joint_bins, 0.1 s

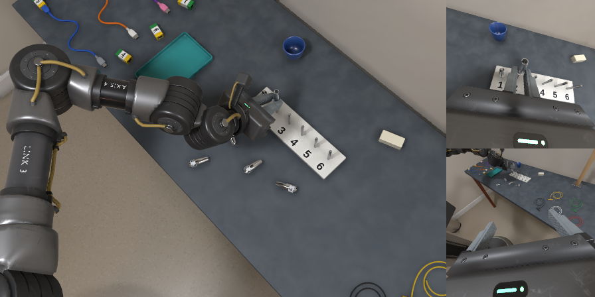R joints 81 34 -52 108 -65 20 -102, 497 -35 323, -4 86 -50, 100 8 5, 110. L joints 112 102 -128 113 -35 -49 -56, 418 708 85, 56 55 -62, 71 -71 0, 15. Torso joints 661. Camera 444 253 1038, -13 34 -93, 99 5 -12

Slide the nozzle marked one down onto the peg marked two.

128 128 128 128 128 128 128 255 127 127 127 128 131 127 127 21 128
